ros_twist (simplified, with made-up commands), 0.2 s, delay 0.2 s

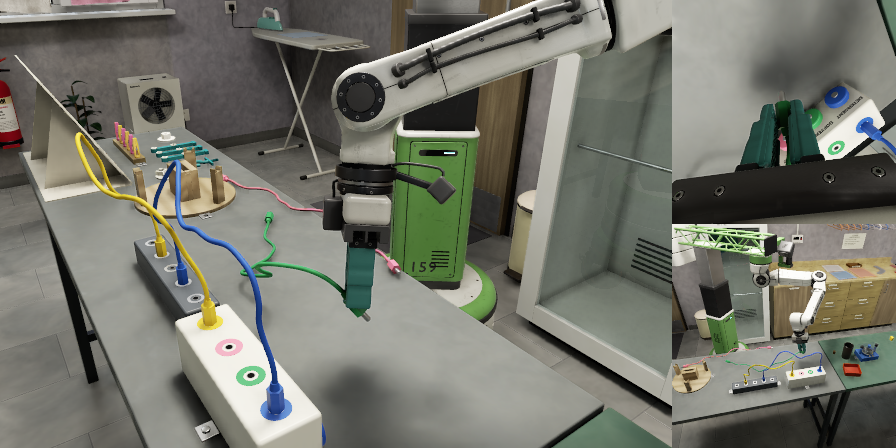R 709 -176 947, 25 -5 -97, 96 11 25, 15. Base. Camera 1255 -166 1300, -90 -6 -43, -6 100 0

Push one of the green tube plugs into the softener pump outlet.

twist: {linear: {x: 0.085, y: -0.096, z: 0.027}, angular: {x: -0.64, y: -0.03, z: 0.33}}
gripper: {position: 0.000}
cmd_vel: {linear: {x: 0.000, y: 0.000}, angular: {z: 0.00}}
